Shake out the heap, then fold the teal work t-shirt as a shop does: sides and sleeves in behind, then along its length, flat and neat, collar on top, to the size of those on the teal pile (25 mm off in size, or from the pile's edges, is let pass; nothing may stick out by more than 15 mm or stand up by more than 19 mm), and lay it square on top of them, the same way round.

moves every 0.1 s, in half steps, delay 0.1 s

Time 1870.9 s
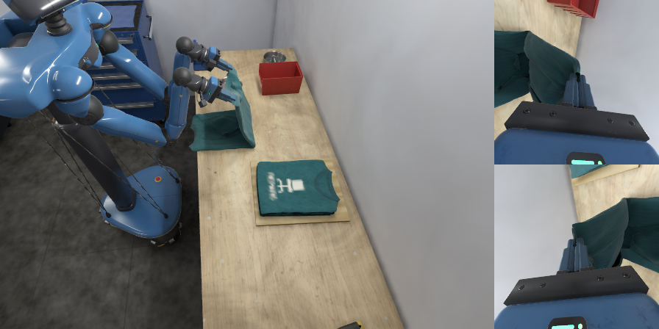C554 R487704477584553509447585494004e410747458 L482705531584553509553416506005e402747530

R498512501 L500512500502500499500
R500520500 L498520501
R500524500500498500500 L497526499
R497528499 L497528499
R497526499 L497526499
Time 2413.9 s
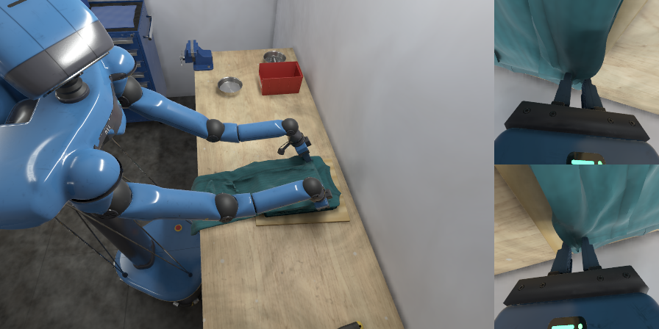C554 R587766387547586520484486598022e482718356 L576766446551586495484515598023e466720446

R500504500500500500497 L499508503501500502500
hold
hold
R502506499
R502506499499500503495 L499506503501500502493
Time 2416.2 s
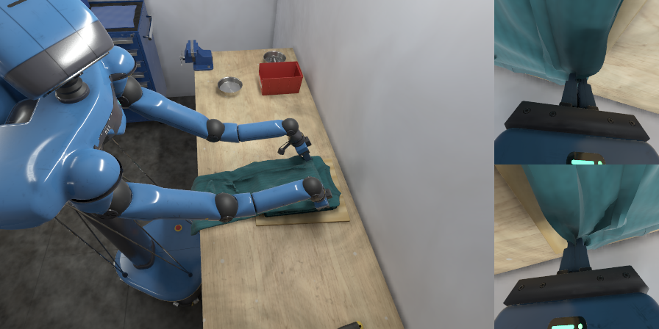C554 R586766387547586520484486598003e482718356 L576766445550586495484514598008e466720446

hold
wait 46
R502502499499500503500 L502506504
R504498500 L503502505501498502500
R509494500 L507500505
R511492499498498501500 L510498506501498502495
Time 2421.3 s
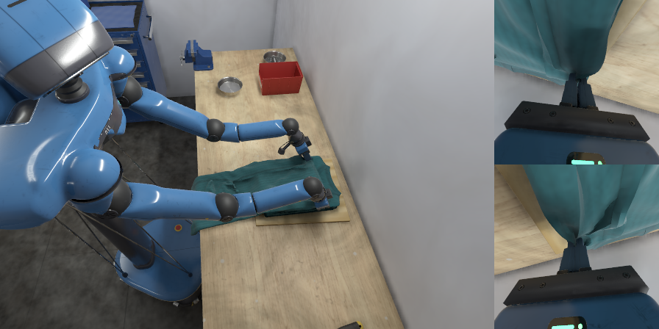C554 R587766387546587520484486598003e482717356 L576765446550586496484514598007e467720446

R509494500 L512496505
R510494502 L513496505
R512496501 L515496504
R512498501 L514498502
R514498502 L517498503
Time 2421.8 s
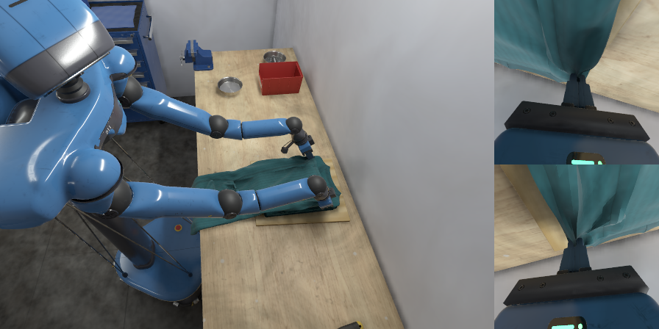C554 R590765387545587519484487598003e485712356 L579765447549587496483514598004e470714447

R513500500 L517500503
R512498501 L514500502
R507500501 L510498502
L505498502
hold
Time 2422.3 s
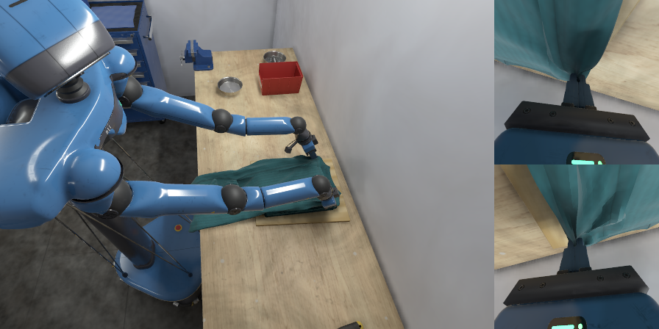C554 R593764387545587519484487598003e489705357 L583765448549587496483514598004e475706447

R500498500
hold
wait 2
L502500499
R500498500
L502500499
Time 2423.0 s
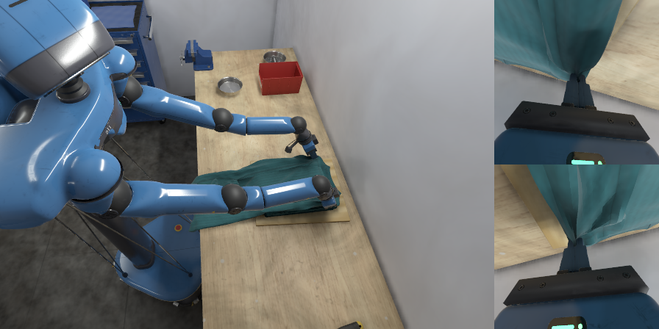C554 R593764387545587519484487598003e489705357 L583765448549587496483514598004e475705447

hold
hold
hold
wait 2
R502502499 L502500499
R503504501502500499500 L502502499500502500500
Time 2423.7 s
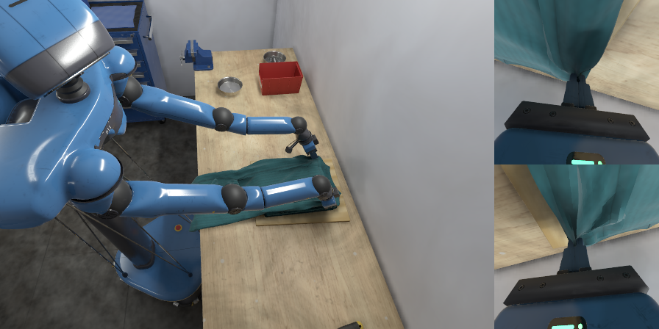C554 R593764387545587519484487598003e489705357 L584765447549587496483514598004e475704447

R503504501 L504502498
R502506499502502499510 L504502500502502499510
R502502499500502500507 L502500499502500499506
R499502498500500500500 L500500500499500498500
hold
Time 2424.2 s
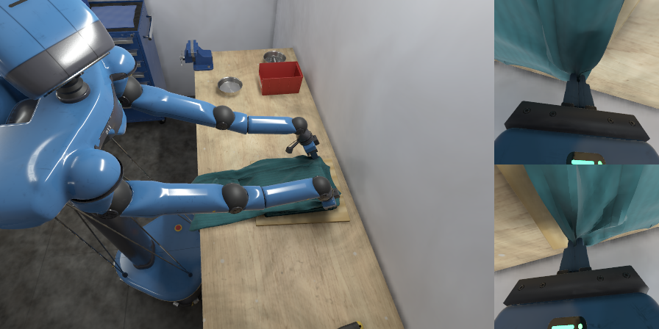C554 R594765387546587520484486598003e490704357 L584765447550587496484513598004e476702447

L500500500500500500500
hold
R498498501500500500497
hold
R500500500500500500505
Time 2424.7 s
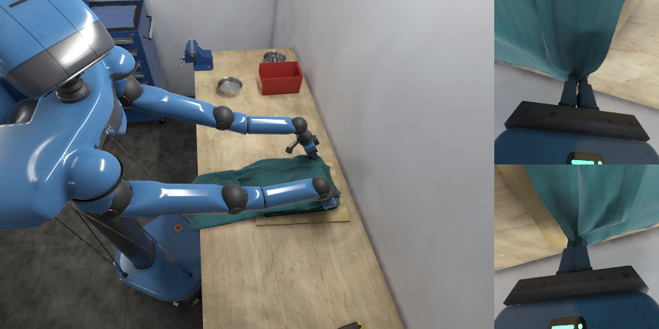C554 R593765387546587520484486598005e489705357 L584765447550587496484514598010e476702447

hold
hold
hold
hold
hold
R498500501500500500509 L500500500500500500509
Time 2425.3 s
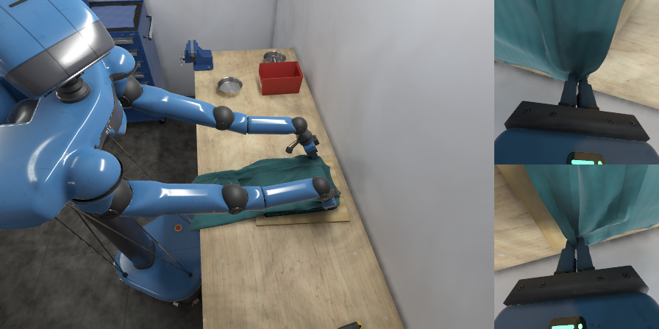C554 R593765387546587520484486598009e489704357 L584765447550587496484514598010e476702447

hold
hold
hold
hold
hold
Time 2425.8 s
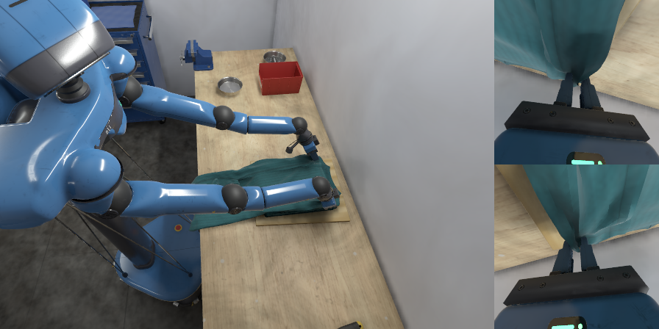C554 R593766387546587520484486598018e489705357 L585765447550587496484514598019e476702447

R500498500500500500506 L498498501500500500506
hold
R499498498500500500512 L498498501500500500506
R499498498
R499496498 L500498500
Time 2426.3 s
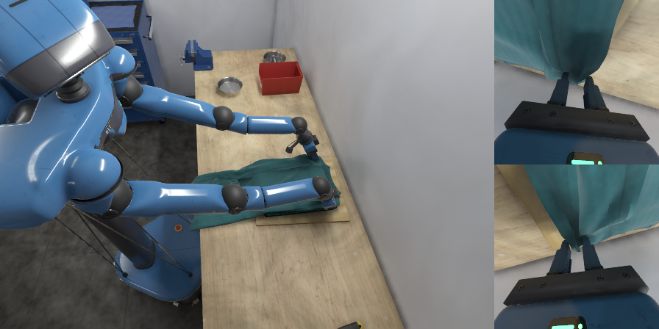C554 R593765387546587520484486598031e489704357 L584765447550587496484514598031e476703447

hold
hold
R500500500 L498498501
hold
hold
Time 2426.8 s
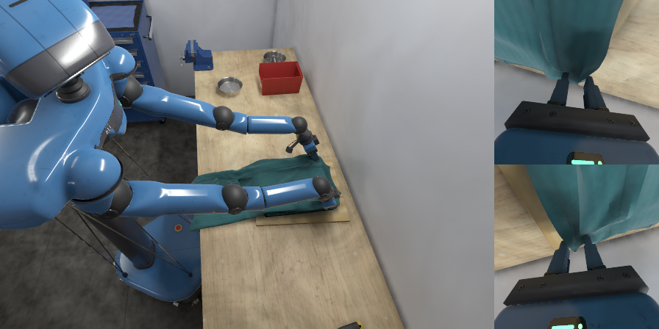C554 R594765387546587520484486598030e489704357 L584765447550587496484514598031e476703447

hold
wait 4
R497484499 L497484499
R496468497499498498505 L496466500500500500505
R492454497496494497500 L491454500502506499500
R486446498492488497509 L487446500506512499509
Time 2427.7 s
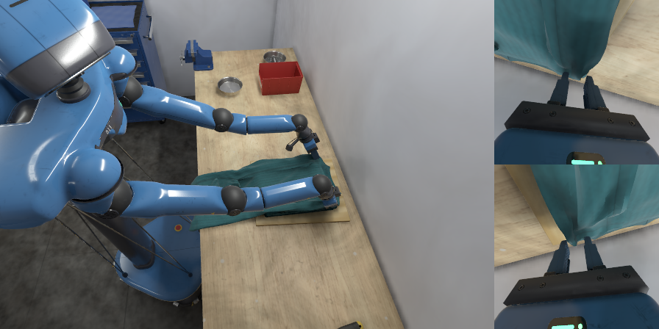C554 R593760386546586520483486598030e488707356 L584760447550587496485513598031e475705447

R475444499488480495500 L475446499513520498500
R462450496485474492505 L465450497516526497514
R460460495485470492500 L460462495518528496500
R463470498483470493504 L462468496519530498504
R468476498481470494500 L467476496520530499500
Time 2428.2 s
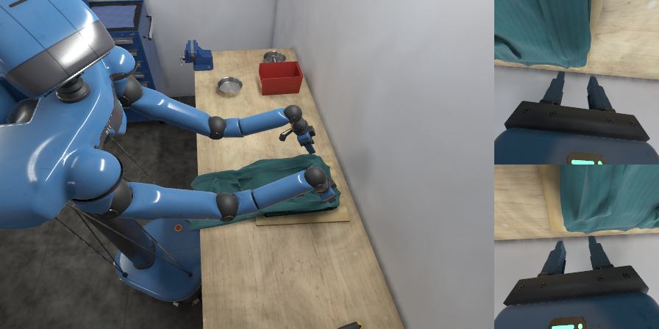C554 R585747385547586520461500592049e483717356 L576747447552586496507500600049e469717447

R470480499481470494505 L471480496520530499505
R472484498481470494500 L472484498520530499500
R472486498482470495504 L474484497518530500504
R474486497484472494500 L474486497518530500500
R475486499483472493505 L474486497520528499505
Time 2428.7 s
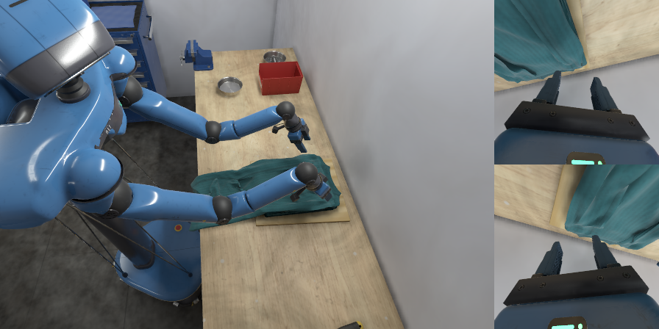C554 R577742385547586519438518576058e478723356 L568742446551586497535482592058e465723446

R475488499481470494500 L473488495520528499500
R475486499481470494504 L473486495520530499504
R472486498482472495500 L472486498519530502500
R472486498482472495504 L472486498519528502504
R473484500483470493500 L474484497520528499500
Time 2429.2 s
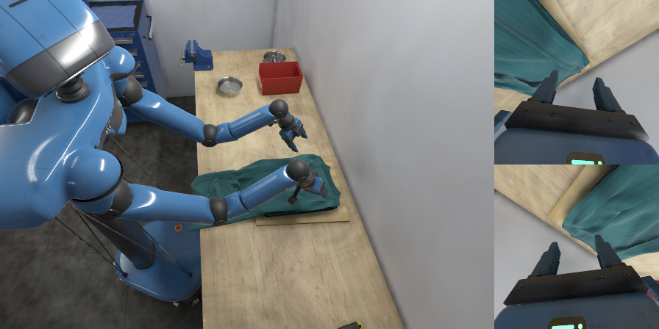C554 R570738384548586517421534552071e475727356 L560738445551586499559467574071e461727445

R473484500483470493504 L473484495520528499504
R475484499481472494500 L471484496520528499500
R474482497481472494504 L471484496520530499504
R472484498481472494500 L473484495518530500500
R472484498482472495504 L473484495518528500504
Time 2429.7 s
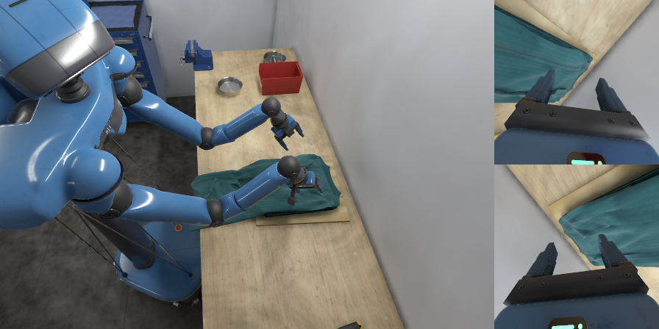C554 R562734384549586515413547518079e471731356 L552734444551586501577454545079e458731444

R475484499482472495500 L473484495520528499500
R475484499481472494500 L473484495520528499500
R479488499486476494500 L479486497516522501500
R484492499490484498500 L484490499510516502500
R493496499496492500500 L493496499504508500500
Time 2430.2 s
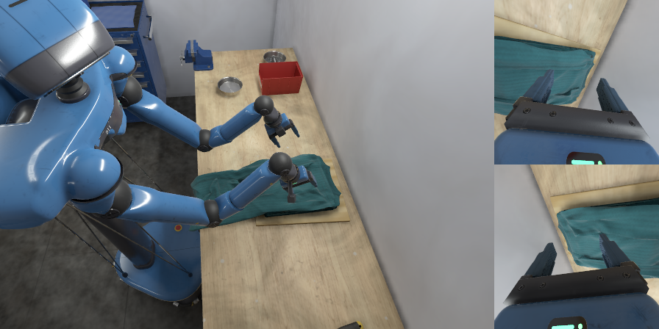C554 R556730384550585515415551492083e469733357 L546730443552585502584449520083e456733443

R500496500497498499503 L497500499502502499503
hold
L500498500
R498500501
hold
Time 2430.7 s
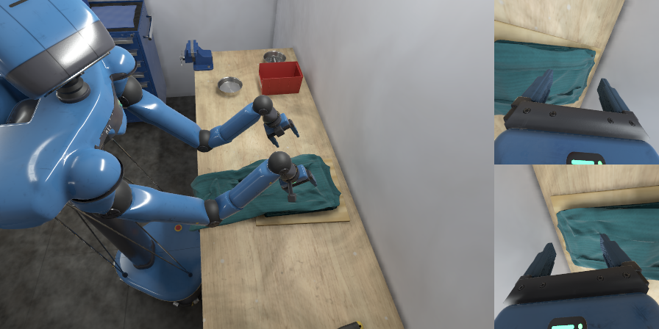C554 R556730384550586514415551489086e469733357 L546730443552585502584448517086e456733443

hold
hold
B498500500
B491500500
B480500500
B469500499
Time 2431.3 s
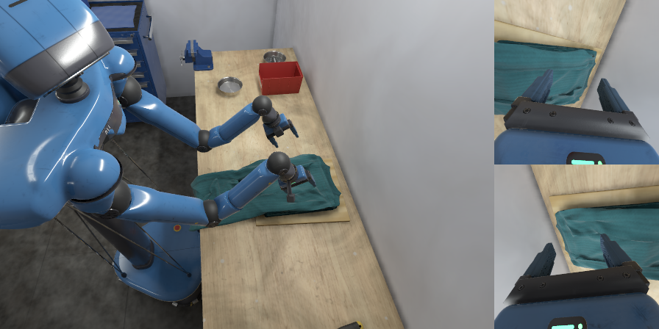C554 R554731383550586514415551489086e468733357 L544731443552586502584449517086e454733442

B459500499
B451500499
B445500499
R497498499 B440500498
B436499498
